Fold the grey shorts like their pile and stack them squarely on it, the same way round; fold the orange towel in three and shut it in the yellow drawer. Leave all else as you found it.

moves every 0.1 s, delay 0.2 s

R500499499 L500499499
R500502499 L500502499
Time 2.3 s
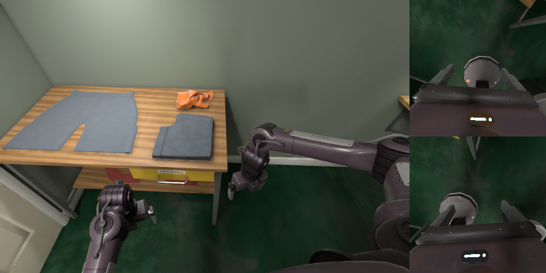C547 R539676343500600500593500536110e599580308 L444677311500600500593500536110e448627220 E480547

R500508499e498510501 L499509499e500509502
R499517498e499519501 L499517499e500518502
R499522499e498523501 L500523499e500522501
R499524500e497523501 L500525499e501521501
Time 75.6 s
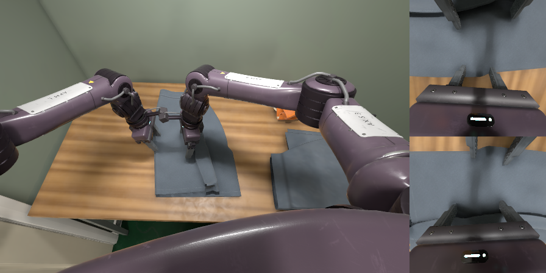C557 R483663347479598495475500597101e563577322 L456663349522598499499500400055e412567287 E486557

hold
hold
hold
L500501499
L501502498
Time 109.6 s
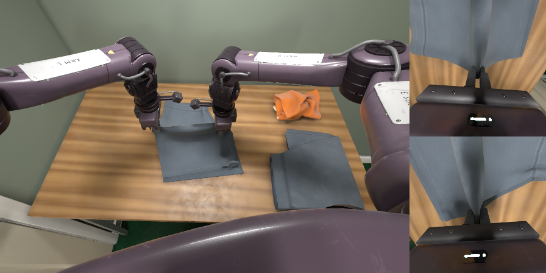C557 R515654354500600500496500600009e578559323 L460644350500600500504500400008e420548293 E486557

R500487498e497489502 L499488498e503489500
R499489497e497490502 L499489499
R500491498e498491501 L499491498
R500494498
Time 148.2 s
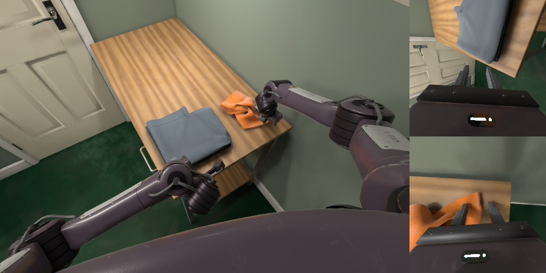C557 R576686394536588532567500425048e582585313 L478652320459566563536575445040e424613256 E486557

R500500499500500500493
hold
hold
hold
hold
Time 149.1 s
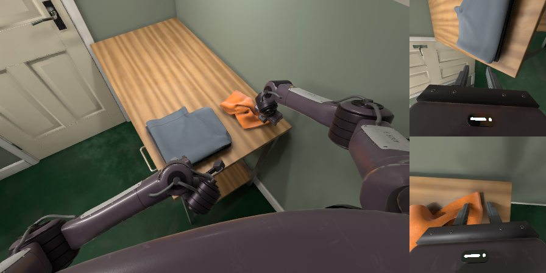C557 R576686395535588532567501426035e582585313 L478652321459566563536575445040e424613256 E486557

hold
R500500498500501499493
hold
R500500498499500500500
hold
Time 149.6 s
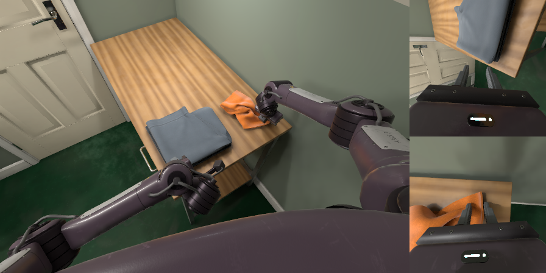C557 R576686395535588532567501425029e582585313 L478652321459566563536575445040e424613256 E486557

R500501498500500500493
hold
hold
R501501498
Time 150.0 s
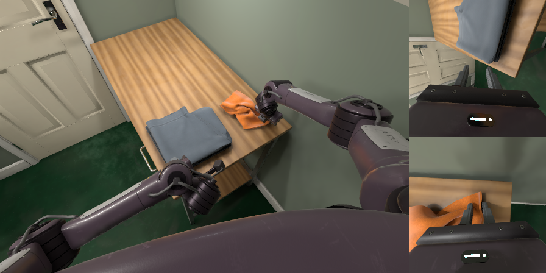C557 R576686395535588532566501425021e581585313 L478652320459566563536575445040e424613256 E486557

R501501498499500499493
hold
hold
hold
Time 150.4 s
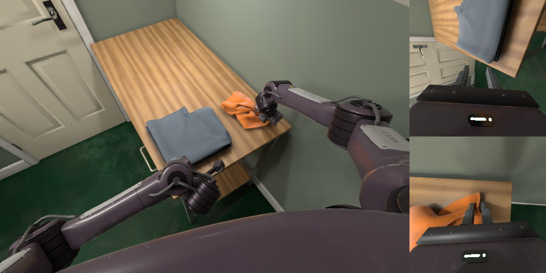C557 R576686395536588532566500425015e581585313 L478652321459566563536575445040e425613257 E486557

R501501498500500500493
hold
hold
hold
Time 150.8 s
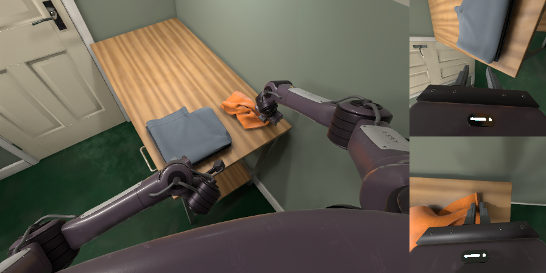C557 R577686395536588532566501425009e581585313 L478652321459566563536575445040e425613257 E486557

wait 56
R499496498
R498491497
R497488498500500500495
R496487498 L499499498
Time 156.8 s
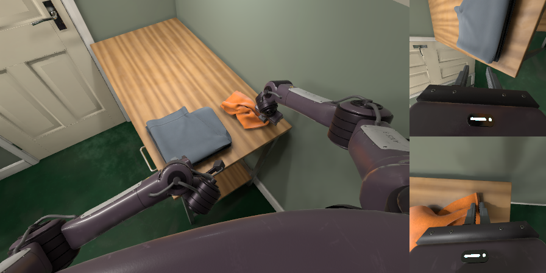C557 R576686395536588532566500425008e582585313 L478652321459566563536575445040e425613257 E486557

R495486498
R496486497
R496486498
R496486499
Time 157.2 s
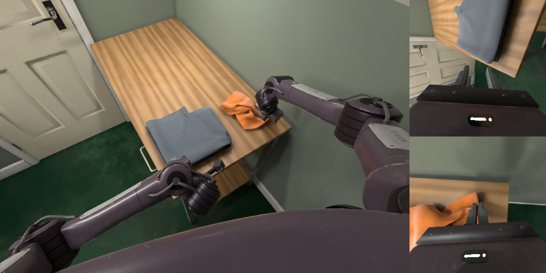C557 R575681394536588532567500425003e584583313 L478652320459566563536575445040e424613256 E486557

R496485499500498499500
R495484499501495498500
R494483499502494498500
R494483500502495498500
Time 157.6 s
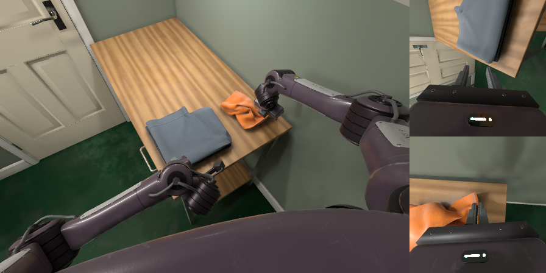C557 R573675394536588533567500426003e587581313 L478652320459566563536575445040e424613256 E486557

R493483501502494499500
R492482502502494499500e504491502
R492481502502494498500
R492481502502494498500
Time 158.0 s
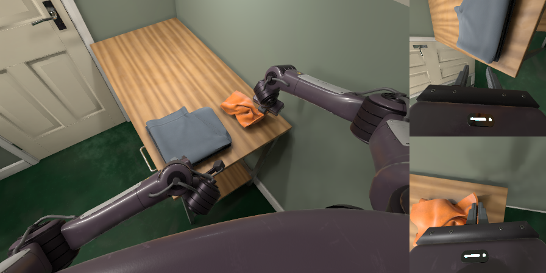C557 R571668395534586538574500433003e591579312 L478652320459566563536575445040e424613256 E486557

R492481503502494498500
R491480503503495499500
R491480503503495499500
R491480503502494498500
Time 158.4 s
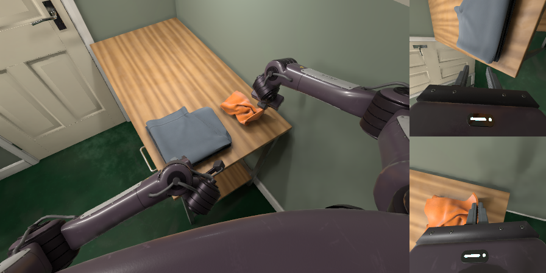C557 R567660396533584544580500440003e593575312 L478652320459566563536575445040e424613256 E486557

R491480503502494498500
R491480503502494498500
R491479503502494498500
R491479503502494499500e501491502
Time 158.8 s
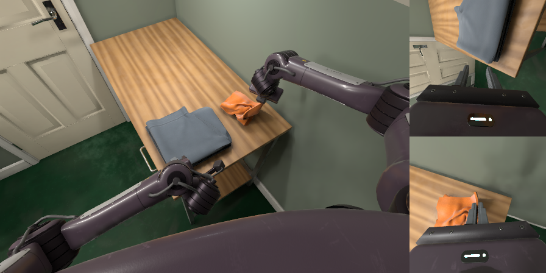C557 R564651398531581550585501447003e595572312 L478652320459566563536575445040e424613256 E486557

R491480502502494499500
R491480502503494499500
R492481502503494498500
R493481502502495498500
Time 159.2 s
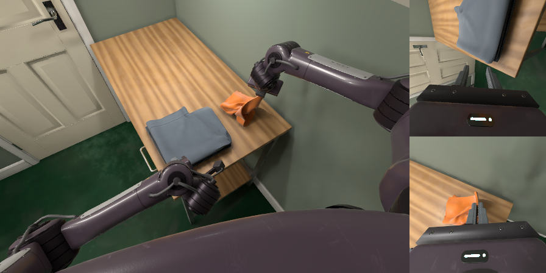C557 R560643400527579555589500455003e597569312 L478652320459566563536575445040e424613256 E486557

R492481502502495499500
R492481501503495499500
R493481501504495499500
R494481501504495499500
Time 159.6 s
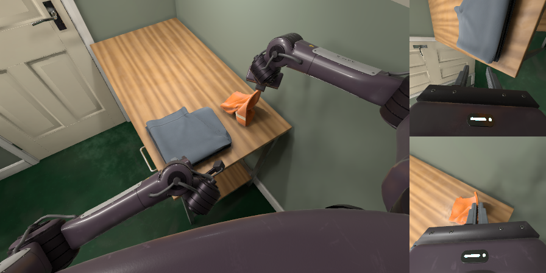C557 R557635401524576560593500463003e598567312 L478652320459566563536575445040e424613256 E486557

R493482501504495499500
R493482501504495499500
R493481501503495499500e503493500
R493481501503495499500e503493500
